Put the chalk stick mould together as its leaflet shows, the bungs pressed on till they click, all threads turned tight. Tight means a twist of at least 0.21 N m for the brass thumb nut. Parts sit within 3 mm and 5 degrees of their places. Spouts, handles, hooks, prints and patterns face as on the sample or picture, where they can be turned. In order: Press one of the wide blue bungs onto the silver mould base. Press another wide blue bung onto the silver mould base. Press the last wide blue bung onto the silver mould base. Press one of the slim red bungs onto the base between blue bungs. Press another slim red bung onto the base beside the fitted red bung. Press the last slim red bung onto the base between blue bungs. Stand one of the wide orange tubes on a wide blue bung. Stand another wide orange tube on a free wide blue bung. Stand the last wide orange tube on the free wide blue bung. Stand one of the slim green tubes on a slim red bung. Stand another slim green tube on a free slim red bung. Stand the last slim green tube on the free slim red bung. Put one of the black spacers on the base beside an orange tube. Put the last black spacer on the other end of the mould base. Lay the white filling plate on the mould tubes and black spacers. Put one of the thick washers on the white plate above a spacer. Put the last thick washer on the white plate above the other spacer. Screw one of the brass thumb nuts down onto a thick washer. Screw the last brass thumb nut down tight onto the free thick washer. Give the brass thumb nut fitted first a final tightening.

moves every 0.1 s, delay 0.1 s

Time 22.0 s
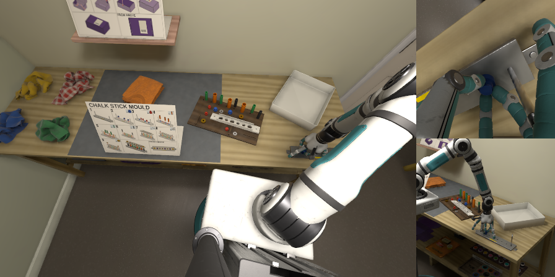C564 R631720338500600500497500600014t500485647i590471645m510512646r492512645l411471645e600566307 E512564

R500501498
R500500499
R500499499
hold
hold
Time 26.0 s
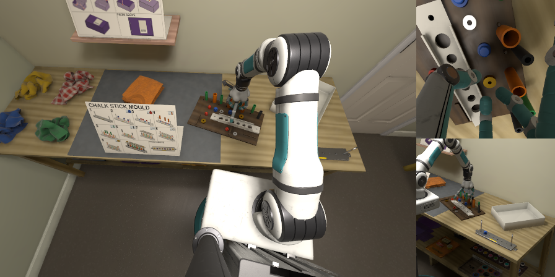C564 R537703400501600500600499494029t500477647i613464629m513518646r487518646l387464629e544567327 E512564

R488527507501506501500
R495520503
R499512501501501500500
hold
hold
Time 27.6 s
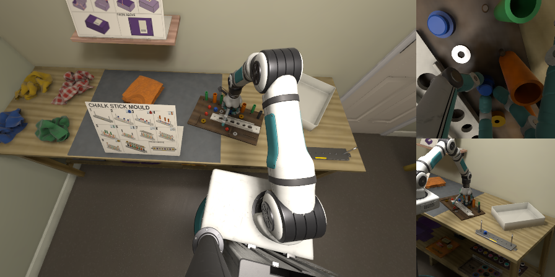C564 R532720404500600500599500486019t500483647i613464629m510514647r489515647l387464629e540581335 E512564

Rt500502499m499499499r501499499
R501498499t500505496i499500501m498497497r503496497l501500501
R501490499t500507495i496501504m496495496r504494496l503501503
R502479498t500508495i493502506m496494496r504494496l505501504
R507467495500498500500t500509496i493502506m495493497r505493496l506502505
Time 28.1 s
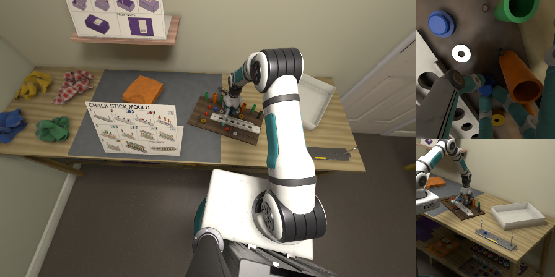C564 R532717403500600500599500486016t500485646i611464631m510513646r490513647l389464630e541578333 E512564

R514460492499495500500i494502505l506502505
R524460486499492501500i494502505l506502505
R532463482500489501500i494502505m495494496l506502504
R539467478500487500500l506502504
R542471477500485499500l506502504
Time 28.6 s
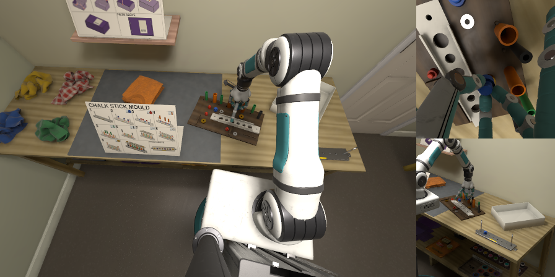C564 R544698397499600501600501500015t500485647i602467639m509513647r490513647l398467637e548562323 E512564

R544476476499484500500l506502504
R545479475499484500500l506502504
R546482474500484500500l506502504
R546484474500484499500l506502503
R546486474500483499500l506502503
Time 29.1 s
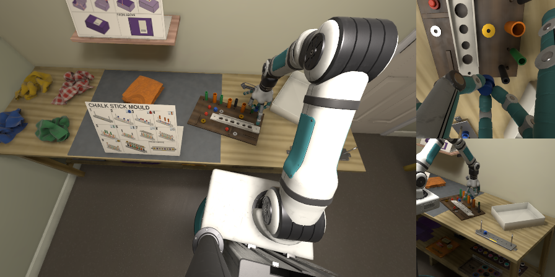C564 R565687386499600500596500526015t500485647i600468640m509513647r490513647l405469642e557552314 E512564

R547488474499483500500
R548490474499483500500
R548492474500483499500
R548493473500483499500
R548495473500483500500
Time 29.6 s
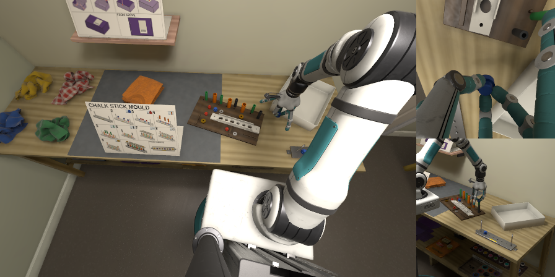C564 R592681371500600500582500558015t500485647i600468640m509513647r490513647l411471645e568546303 E512564

R548497473500483500500
R548500473499483499500
R548502473499482499500
R547504474500482499500
R547507474500483500500
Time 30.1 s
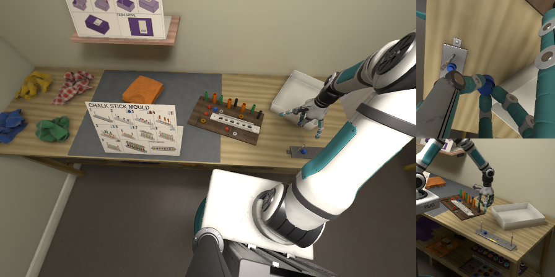C564 R615681359500600500562500579015t500485647i600468640m509513647r490513647l411471645e577546298 E512564

R546510474500484500500
R545515474500484499500
R544519475500484499500
R542524477500484499500
R538529478500486499500
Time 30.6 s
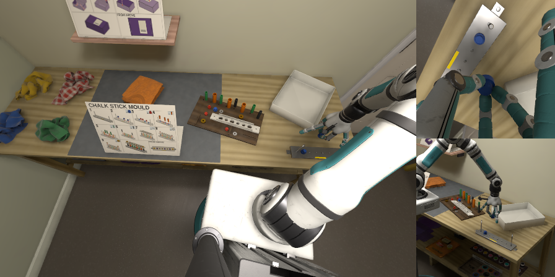C564 R640688345499600500535500594015t500485647i600468640m509513647r490513647l411471645e590551296 E512564

R532536481500488499500
R526540485500491499500
R517538490500494499500
R509533494500496499500
R503525497
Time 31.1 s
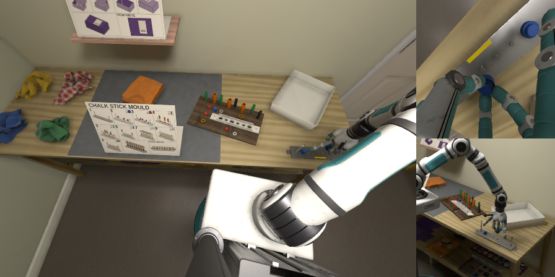C564 R656709336499600500515500599015t500485647i600468640m509513647r490513647l411471645e606567299 E512564

R500518499
R499509499
hold
hold
hold
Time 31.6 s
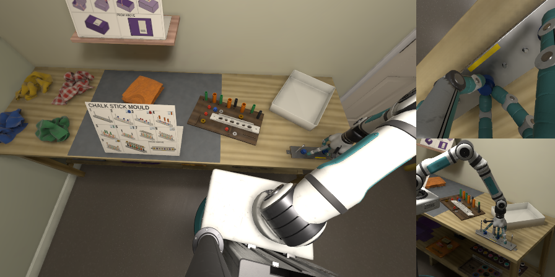C564 R657716336500600500514500599015t500485647i600468640m509513647r490513647l411471645e609571300 E512564

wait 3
R498498500
Rr506494496
hold
hold
R499502499
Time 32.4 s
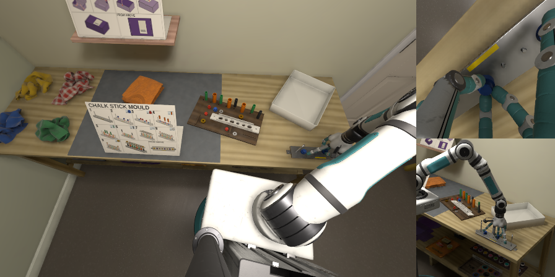C564 R656716336500600500514500599015t500486647i600468640m509513647r490513646l411471645e608571300 E512564

R499505500500499500500
R499505500500497500500
R500504499500494500500
R500504499500491500500
R499506499500490500500
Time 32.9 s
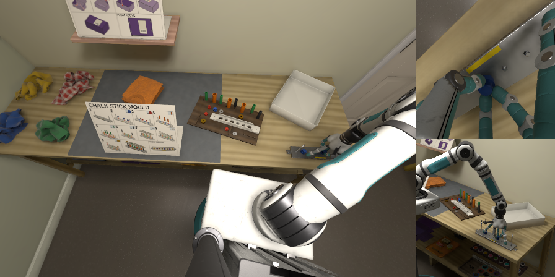C564 R657718336500600500508500600015t500486647i600468640m509513647r491513646l411471645e609572301 E512564

R499508499500492500500
R499511499500494500500
R499512499
R498512498
R498506498
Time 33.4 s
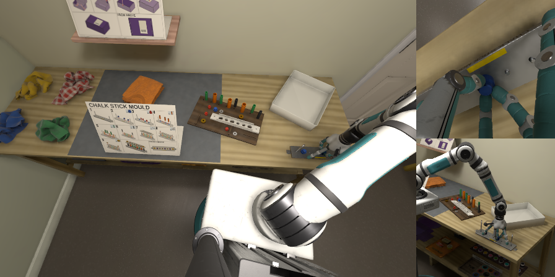C564 R657720337501600500497500600014t500485647i600468640m509512646r491513646l411471645e610574302 E512564

R498501498
R499500499
R499499499
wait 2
Rt500504497m498497498r502497498
Rt500499500m500499500r500499500
R499500499m500501500r500501500
Rm501501500r499501500
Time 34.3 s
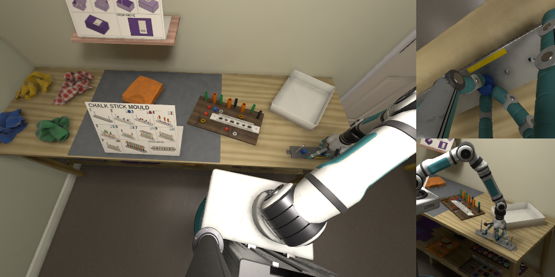C564 R657719336500600500497500600016t500484647i600468640m510513646r490513646l411471645e610573301 E512564

Rt500499500m501501500
Rm501501500r499501500
Rt500494500i501500499m503504500r497504500l498500499
R499493499t500492500i507498495m504505500r496506500l488496494
R498482499t500494499m503504500r496506500l487496492
R495469502i509497493m501502500r498502500l487496492
R489460505t500501500i507498494r500499500l488496491
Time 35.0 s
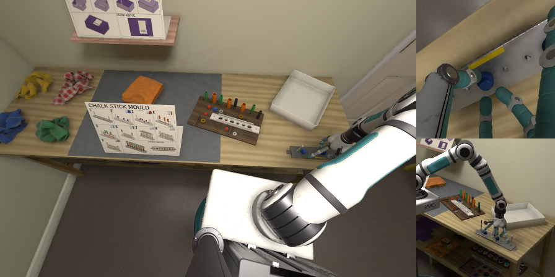C564 R656715336500600500497500600030t500477646i605466636m513518646r486520646l401468640e608571300 E512564

R481457509500501500500i506498495l490496492
R472459512i504499496l492497493
R464465517500502500500i503499497
R458472520500502501500
R455478521500502501500l498500499
